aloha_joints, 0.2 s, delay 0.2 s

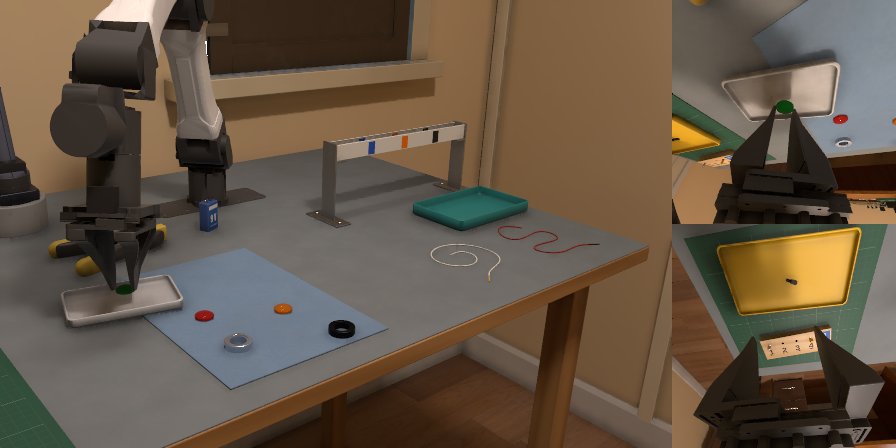R joints 1 25 74 81 89 -3, 399 -294 118, -1 2 -100, -7 100 2, 75. L joints 44 27 91 48 91 5, 352 20 35, 20 -16 -97, 63 78 0, 21. Camera 1096 -292 391, -72 61 -34, 64 77 3
[0.765, 0.465, 1.580, 0.836, 1.592, 0.084, 0.28, 0.013, 0.442, 1.295, 1.412, 1.547, -0.053, 1.00]

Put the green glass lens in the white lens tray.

[0.768, 0.465, 1.636, 0.773, 1.579, 0.017, 0.27, 0.013, 0.442, 1.295, 1.412, 1.547, -0.053, 1.00]
